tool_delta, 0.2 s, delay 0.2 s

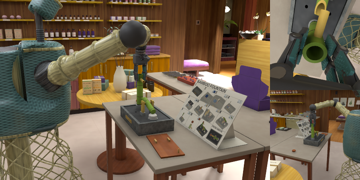R 33 335 1572, 0 100 -1, -94 -1 -33, 37. Base. Camera 606, 0 26 97, 100 0 0

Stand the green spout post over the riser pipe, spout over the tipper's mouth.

R500501510500500500495
